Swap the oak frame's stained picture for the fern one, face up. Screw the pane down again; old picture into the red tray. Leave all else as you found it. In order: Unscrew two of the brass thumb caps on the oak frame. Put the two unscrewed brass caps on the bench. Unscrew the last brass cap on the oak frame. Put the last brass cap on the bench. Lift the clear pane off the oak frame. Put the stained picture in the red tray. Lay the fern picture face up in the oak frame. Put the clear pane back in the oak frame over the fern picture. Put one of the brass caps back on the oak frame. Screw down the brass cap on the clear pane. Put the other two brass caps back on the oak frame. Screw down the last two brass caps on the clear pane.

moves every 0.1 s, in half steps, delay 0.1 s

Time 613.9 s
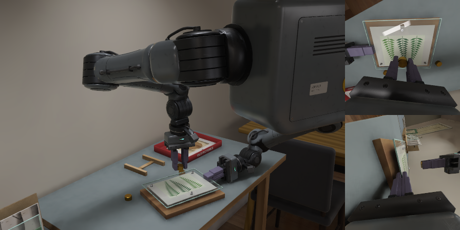C519 R529665544415513448489401493004e630605541 L506648532500600500404500471025e452554491

L539500435500534500500e501484506
L528500450500526500500
L520500467500516500500
L510500485500508500500
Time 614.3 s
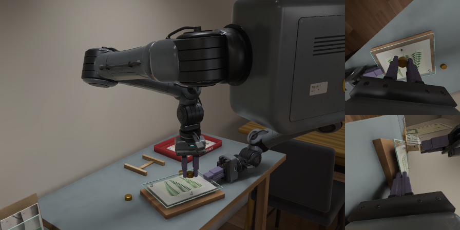C519 R529665544416513448489401493004e630605541 L514649519500600500400500493025e452551492

hold
hold
L500508502498500500490
L500518500
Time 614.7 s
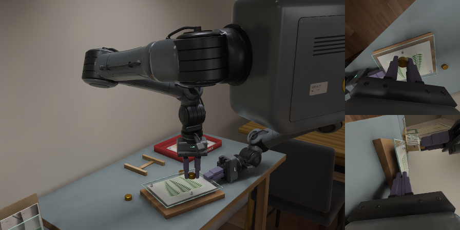C519 R529665544415513448489401493004e630605541 L515649518500600500400500496025e452552492

L500532500
L500540500
L500542500
L500536500
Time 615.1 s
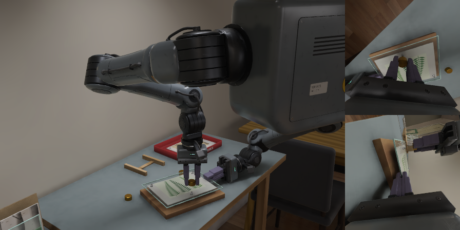C519 R529665544416513448489401493004e630605541 L515656518500600499400500496025e454556492

L500524500
L500512502
L500504500
hold
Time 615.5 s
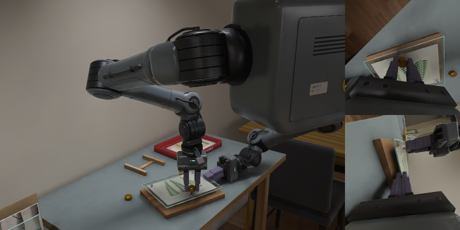C519 R529665544416513448489401493004e630605541 L515661518500600500400500496025e455559492

hold
L500500500
L500502500
L500504500
L500506500
L500508500
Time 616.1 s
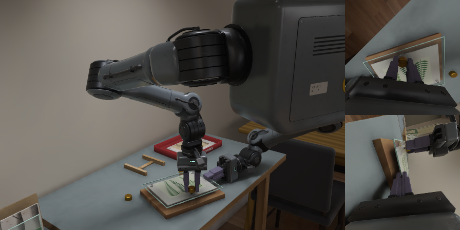C519 R529665544416513448489401493004e630605541 L515661518500600500400500496025e455560491

L500510500
L500508500
L500506500
hold
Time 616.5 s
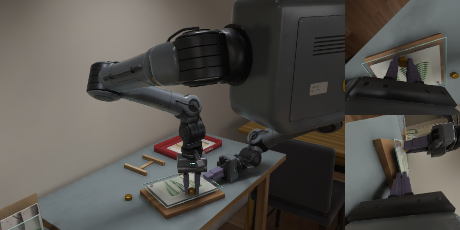C519 R529665544415513448489401493004e630605541 L515663518500600499400500496025e455561491

hold
L500506500500544498500e501486508
L500506500500588498500
L500506500500604500500
L500506500502604500500e510476517
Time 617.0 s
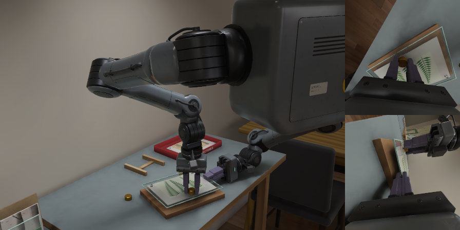C519 R528665544416513448489401493004e630605541 L515663518500600499404501528025e455558493

L498506500502604500500
L498504500500606500500
L498504500500606500500e514472520
L498504500500606500500
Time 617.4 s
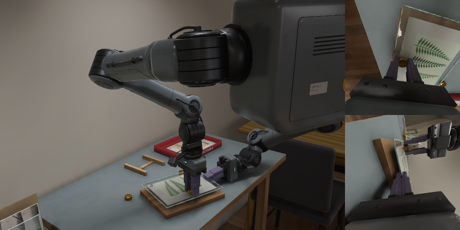C519 R528665544416513448489401493004e630605541 L515663518500600499452501588025e457552496

L498504500500606500500e509486511
L498504500502606500500
L498504502502606500500e500500500
L498504502500606500500e500508498
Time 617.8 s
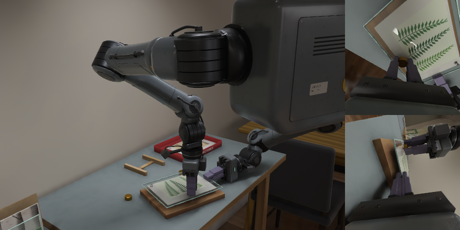C519 R528665544416513448489401493004e630605541 L515663518500600500530500595025e459548499

L498504502500604500500e500508498
L498504502502604500500
L498504502502606500500e500500500
L498504502500606500500e500502500
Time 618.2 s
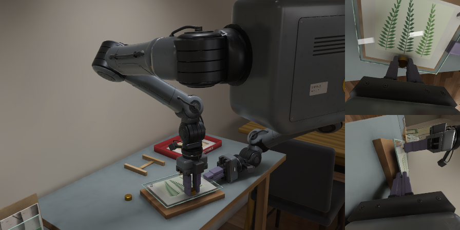C519 R528665544415513448489401493004e630605541 L515663517500600499589500546025e459548500

L498504502500606500500e498504498
L500504502502606498500e502502500
L500504502502606498500e498504496
L500504502500606498500e500500500
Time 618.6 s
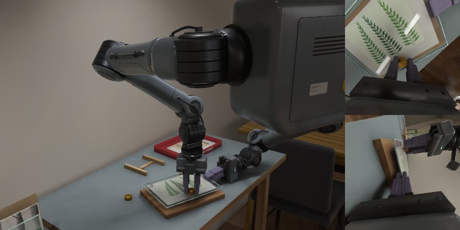C519 R529665544415513448489401493004e630605541 L515663517500600499595500468025e459548500

L500504502500604500500e500508498
L500504502500606500500
L500504502500606498500e498506496
L500504502500606498500
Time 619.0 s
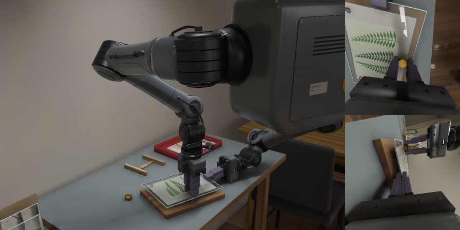C519 R528665544415513448489401493004e630605541 L514663518500600499543500410025e460547500

L500504502500606498500e500506498
L502504502500606500500
L502504502500604500500
L502504500500598498511
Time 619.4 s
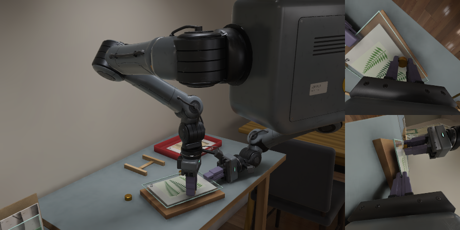C519 R528665544415513448489401493004e630605541 L514663518500600499465499406025e460547500

L500504500500562498500
L500504500500522500500
hold
hold
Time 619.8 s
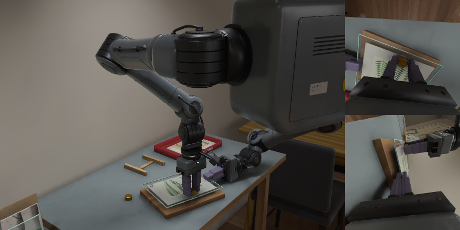C519 R528665544416513448489401493004e630605541 L514664518500600499427500432036e462544502

hold
L502500500500454500500
L502500500500408500500
L500500500500392500500
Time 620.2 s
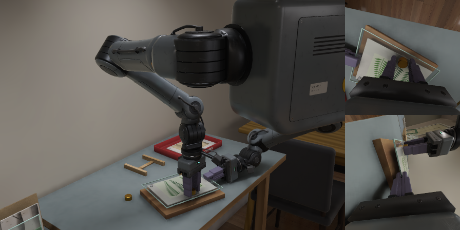C519 R528665544416513448489401493004e630605541 L515664518500600499445500416036e461545501

L498500500500390500500
L498500500500390500500
L500500500500392502500
L502500500500392502500
